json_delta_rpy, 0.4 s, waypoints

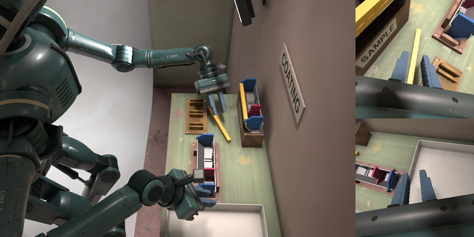R 451 -383 155, 71 12 -69, 17 -99 0, 19. L 605 -6 63, 10 -73 -68, -99 -12 -2, 24. Base. Camera 295 -783 891, 14 68 -72, 98 -22 -1

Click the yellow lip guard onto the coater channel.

{"right": {"position": {"x": 0.0, "y": 0.1, "z": 0.0}}, "left": {"position": {"x": -0.8, "y": -12.4, "z": -44.3}, "rotation": {"roll": 0.2, "pitch": 0.8, "yaw": -0.5}}}
